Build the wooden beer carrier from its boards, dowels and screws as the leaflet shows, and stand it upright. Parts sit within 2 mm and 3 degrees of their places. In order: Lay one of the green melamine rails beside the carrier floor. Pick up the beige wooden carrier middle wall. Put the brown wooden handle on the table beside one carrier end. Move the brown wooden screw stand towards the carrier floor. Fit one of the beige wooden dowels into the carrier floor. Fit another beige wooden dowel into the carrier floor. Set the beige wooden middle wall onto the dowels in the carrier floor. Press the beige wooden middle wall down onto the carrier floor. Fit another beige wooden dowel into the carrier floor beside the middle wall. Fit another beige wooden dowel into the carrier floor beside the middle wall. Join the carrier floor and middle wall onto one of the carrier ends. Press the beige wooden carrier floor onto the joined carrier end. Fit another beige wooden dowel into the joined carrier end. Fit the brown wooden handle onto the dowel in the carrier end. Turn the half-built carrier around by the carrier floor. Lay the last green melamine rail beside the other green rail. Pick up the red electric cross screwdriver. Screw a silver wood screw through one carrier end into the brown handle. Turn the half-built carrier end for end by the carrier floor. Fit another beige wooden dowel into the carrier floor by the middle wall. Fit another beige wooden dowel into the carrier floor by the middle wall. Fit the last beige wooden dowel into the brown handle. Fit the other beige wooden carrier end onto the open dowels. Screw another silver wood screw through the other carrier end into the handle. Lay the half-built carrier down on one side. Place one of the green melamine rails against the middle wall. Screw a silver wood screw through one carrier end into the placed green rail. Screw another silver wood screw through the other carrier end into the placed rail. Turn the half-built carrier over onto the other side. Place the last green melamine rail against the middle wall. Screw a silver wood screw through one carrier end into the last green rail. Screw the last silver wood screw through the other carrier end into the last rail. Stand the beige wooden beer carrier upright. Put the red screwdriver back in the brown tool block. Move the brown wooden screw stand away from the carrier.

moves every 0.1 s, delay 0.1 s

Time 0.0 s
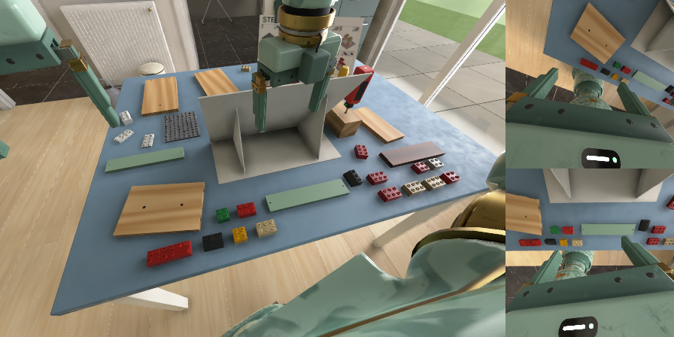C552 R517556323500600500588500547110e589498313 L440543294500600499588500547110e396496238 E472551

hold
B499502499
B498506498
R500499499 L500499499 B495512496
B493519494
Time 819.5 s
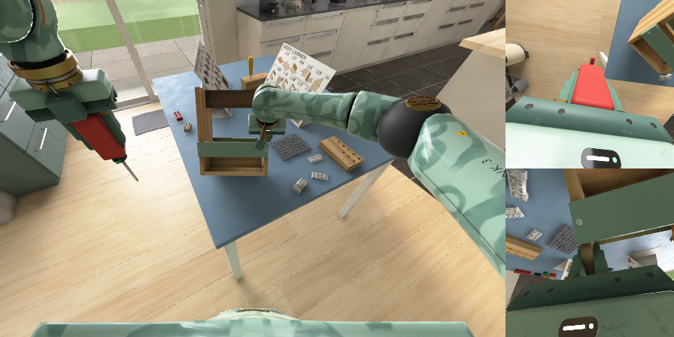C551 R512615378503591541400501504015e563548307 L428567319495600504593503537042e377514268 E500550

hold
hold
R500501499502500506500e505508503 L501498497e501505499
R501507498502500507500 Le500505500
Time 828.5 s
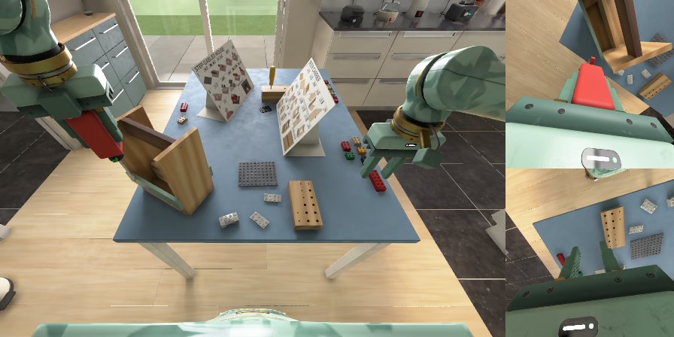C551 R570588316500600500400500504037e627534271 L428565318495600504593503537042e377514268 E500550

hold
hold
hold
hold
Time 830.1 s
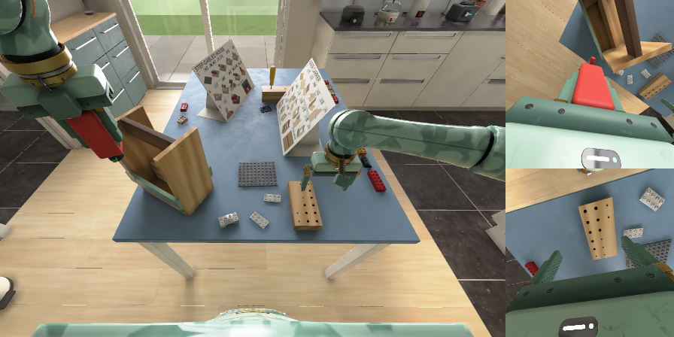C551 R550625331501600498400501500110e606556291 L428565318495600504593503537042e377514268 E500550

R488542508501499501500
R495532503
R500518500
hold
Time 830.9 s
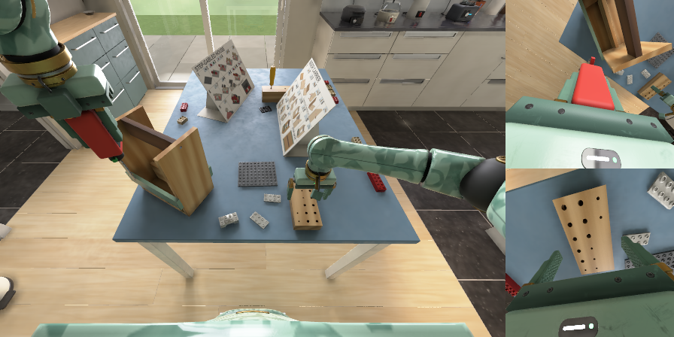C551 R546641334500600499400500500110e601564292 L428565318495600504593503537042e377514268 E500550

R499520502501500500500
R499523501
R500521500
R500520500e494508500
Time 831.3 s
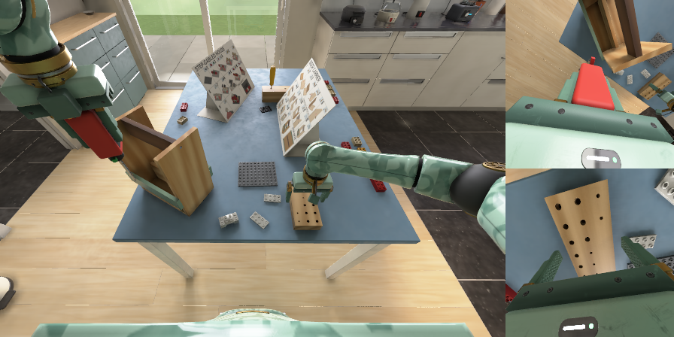C551 R546649334500600500400500500110e598569291 L428565318495600504593503537042e377514268 E500550

R501518499
R500510500
R500503499
hold
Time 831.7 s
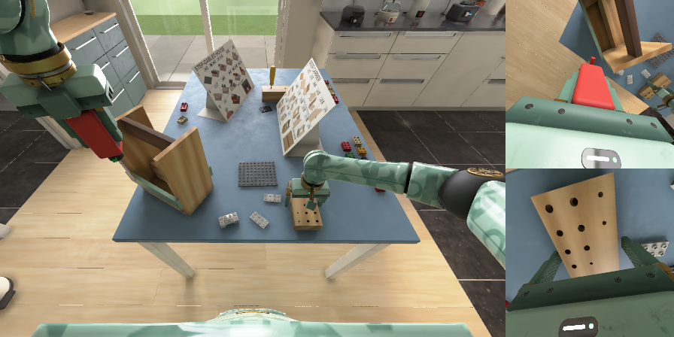C551 R546655334500600500400500500110e596571291 L428565318495600504593503537042e377514268 E500550

hold
R500499500500500500460
R500500500500500500460
R500500500500500500460
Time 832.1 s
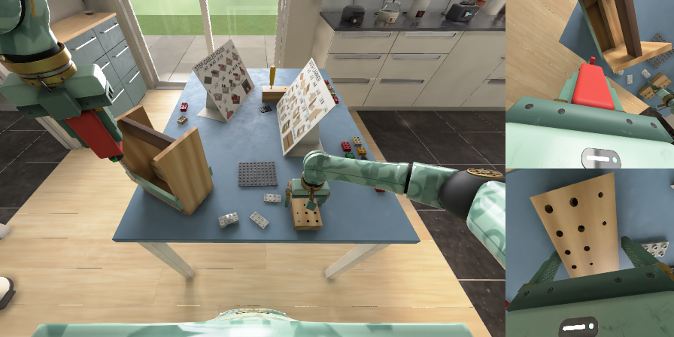C551 R546655335500600500400500500089e596571291 L428565318495600504593503537042e377514268 E500550

R500500499500500500490
R500500499500500500490
R500500499500500500490
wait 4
R500488499
R501475498
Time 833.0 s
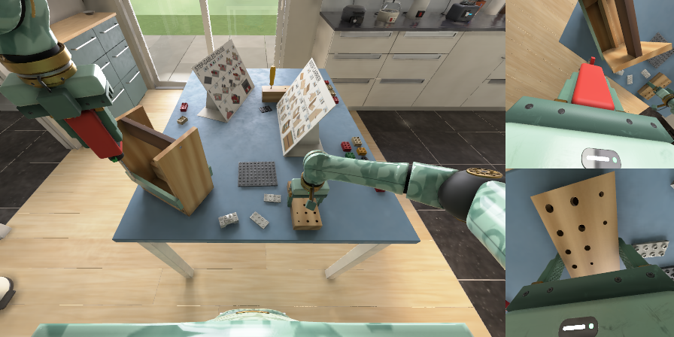C551 R546655334500600500400500500089e597570291 L428565318495600504593503537042e377514268 E500550

R505461497
R510453493
R515449490
R518450487
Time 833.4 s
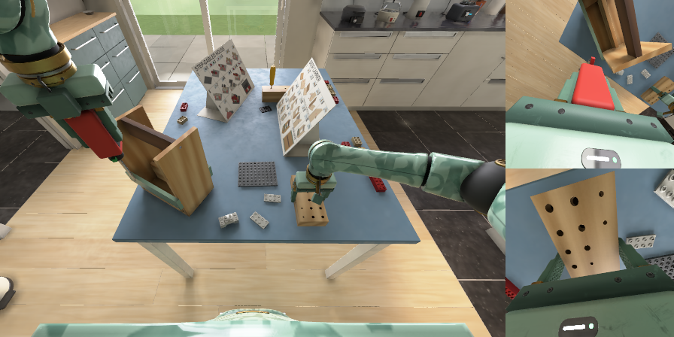C551 R549639332500600500400500500089e606561290 L428565318495600504593503537042e377514268 E500550

R519451486
R519451486
R520452486
R520451485
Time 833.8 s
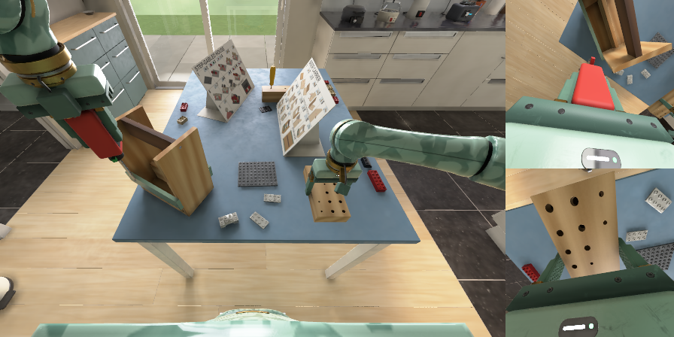C551 R556622327500600500400500500089e614553286 L428565318495600504593503537042e377514268 E500550

R520451485
R519451486
R519452486
R518455486
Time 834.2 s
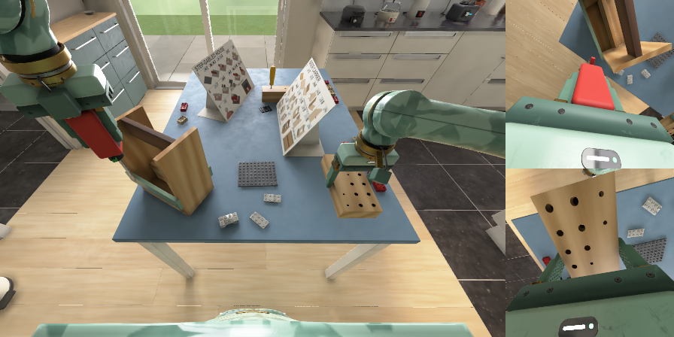C551 R564603321500600500400500500089e622542278 L428565318495600504593503537042e377514268 E500550

R515463488
R511472492
R506483496
R502492498
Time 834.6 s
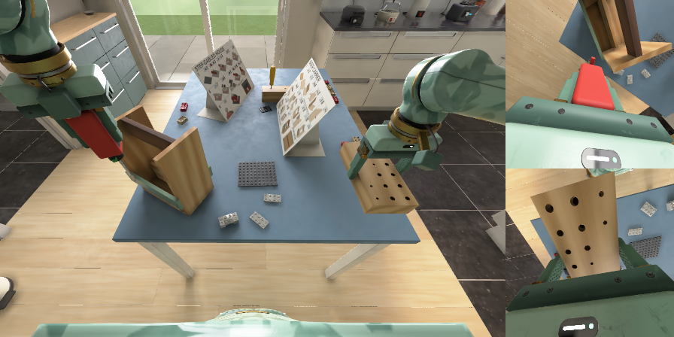C551 R570588316500600500400500499089e627535271 L428565318495600504593503537042e377514268 E500550

hold
hold
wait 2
B503504506
B508513516
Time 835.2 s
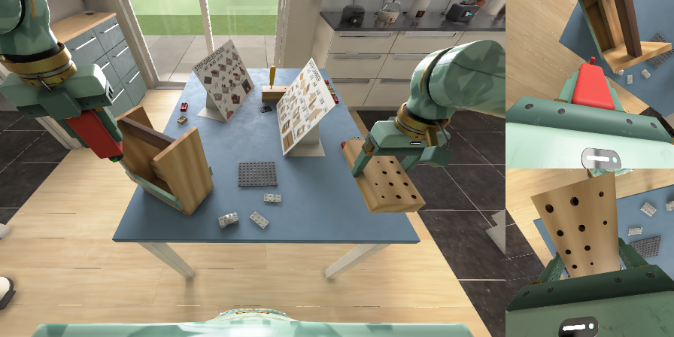C551 R571586316500600500400500499089e627535271 L428565318495600504593503537042e376514268 E500550

B513522527
B517530537
B520537545
B523541550
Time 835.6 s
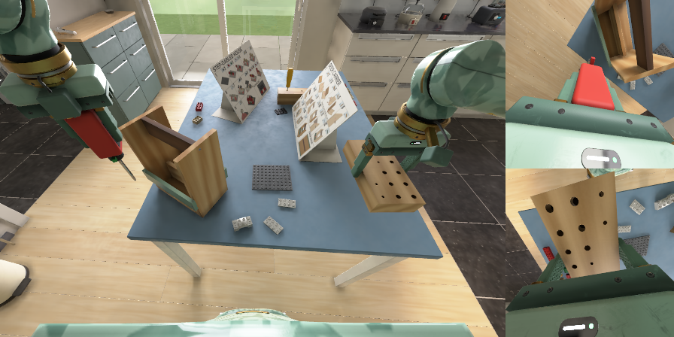C551 R571586316500600500400500499089e627535270 L428565318495600504593503537042e377514268 E500550

B524544553
B524544554
B523542551
B521538546
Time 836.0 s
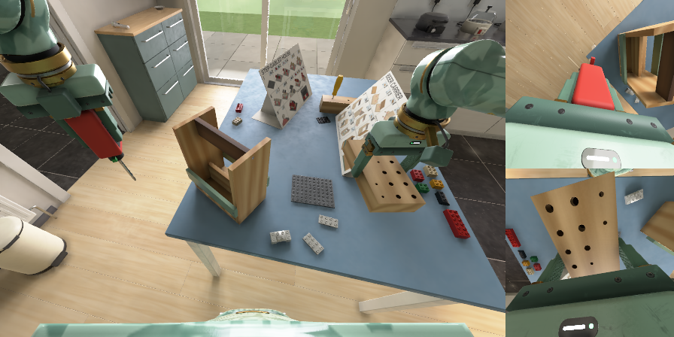C551 R571586316500600500400500499089e628535270 L428565318495600504593503537042e377514268 E500550

B518531538
B514523528
B508514517
hold
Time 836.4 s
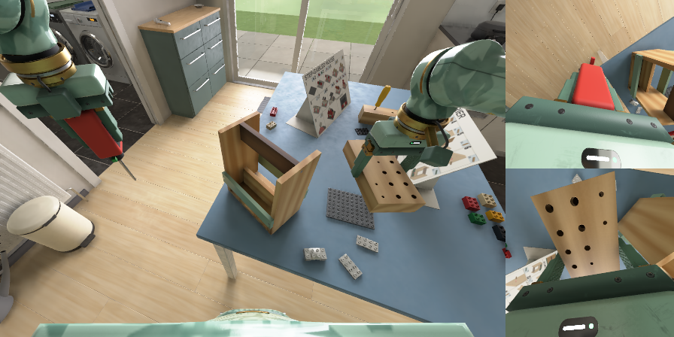C551 R571586315501600500400501499089e628535271 L428565318496600504593503537042e377514267 E500550

hold
hold
hold
hold
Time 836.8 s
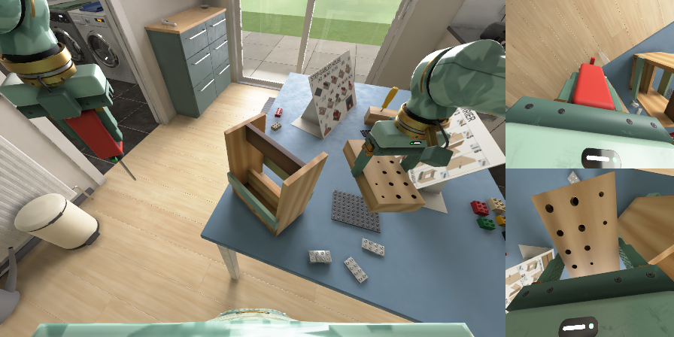C551 R571586316500600500400500499089e627535271 L428565318495600504593503537042e376514268 E500550

hold
hold
hold
hold
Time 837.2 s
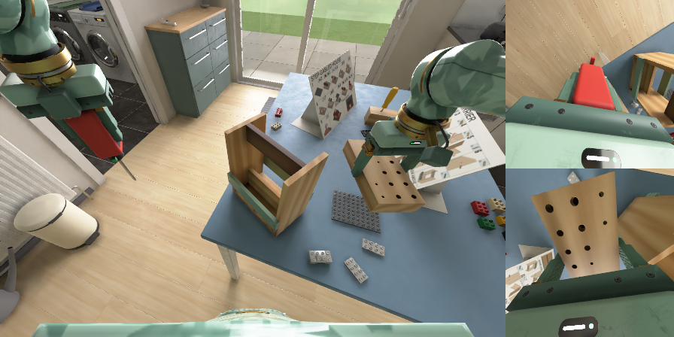C551 R571586316500600500400500499089e627535270 L428565318495600504593503537042e377514268 E500550

hold
R500499499 L500500499
R500503499e500507501 L500504499e500505501
R500510500e501516502 L500510500e499511502
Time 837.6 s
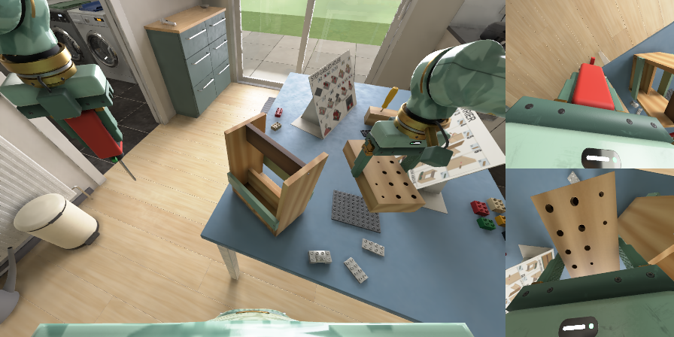C551 R571586316500600500400500499089e628536270 L428565318495600504593503537042e377514268 E500550

R500517500e501523503 L500516500e499517503
R500522500e501526503 L500522500e498521503
R500522500e501525503 L500522500e498522503
R500519499499500500500e501523503 L500520500499500500500e499521504
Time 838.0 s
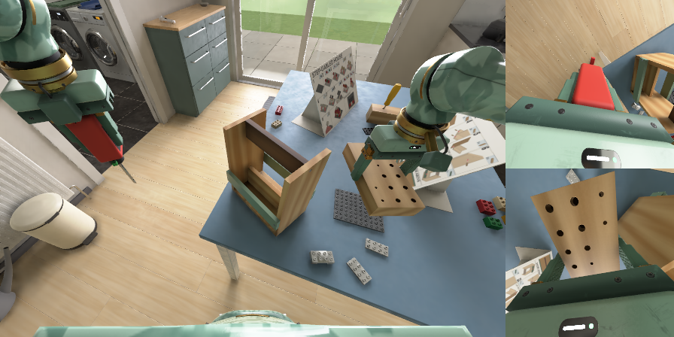C551 R571588314500600500400500499089e628538269 L428567317495600504593503537042e376515267 E500550

R500518499e501521503 L500518499e499520503
R500519499e502522503 L500519499e498521503
R500518500e502522503 L500518500e498521502
R500519500e502524503 L500519500e498523503
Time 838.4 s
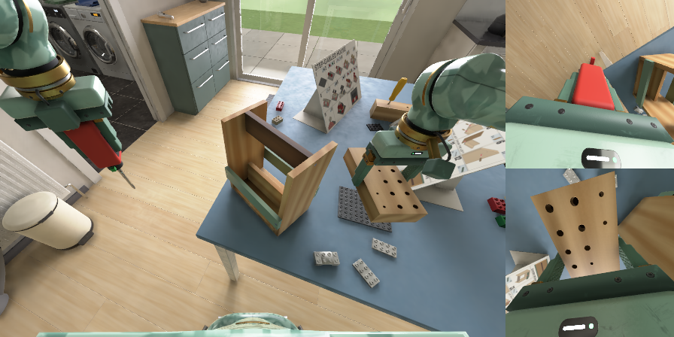C551 R571589311500600499400500499089e629539268 L428568314495600503593503537042e375516266 E500550

R500520499e502525503 L500520499e497524503
R500519499e502523503 L500519499e497522503
R500518499e502521503 L500518499e498521503
R500517499e502522504 L500518499e498521503
